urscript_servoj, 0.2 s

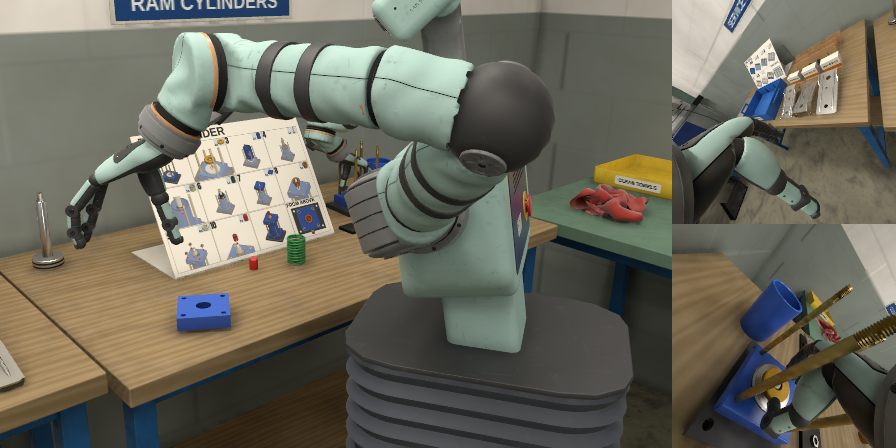R joints 92 86 -118 66 -122 103 -80, 400 -659 48, -7 -3 -100, -72 -70 7, 28, tips 13 12 91, 13 66 92, 5 38 52. L joints 74 147 -50 132 129 -69 57, 329 435 309, 0 0 -100, -94 -35 0, 81, tips 13 10 103, 18 -89 104, 3 -90 105. Torso joints 203. Base. Camera -110 1047 576, 30 -90 -33, -95 -32 1
servoj([1.6001, 1.4937, -2.0670, 1.1580, -2.1326, 1.8056, -1.3878]) # right
rq_move(167) # right
set_thumb([0.013, 0.012, 0.091]) # right
set_index([0.013, 0.066, 0.092]) # right
set_middle([0.005, 0.038, 0.052]) # right
servoj([1.2873, 2.5656, -0.8699, 2.2960, 2.2497, -1.2115, 0.9994]) # left
rq_move(0) # left
set_thumb([0.013, 0.010, 0.103]) # left
set_index([0.018, -0.089, 0.104]) # left
set_middle([0.003, -0.090, 0.105]) # left
set_torso([0.203])
set_base([0.000, 0.000, 0.0000])

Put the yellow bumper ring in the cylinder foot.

servoj([1.6702, 1.5252, -2.0872, 1.1813, -2.1723, 1.8671, -1.4326]) # right
rq_move(159) # right
set_thumb([0.013, 0.010, 0.091]) # right
set_index([0.013, 0.069, 0.092]) # right
set_middle([0.005, 0.037, 0.056]) # right
servoj([1.2883, 2.5667, -0.8709, 2.2966, 2.2499, -1.2112, 0.9986]) # left
set_base([0.000, 0.000, 0.0001])
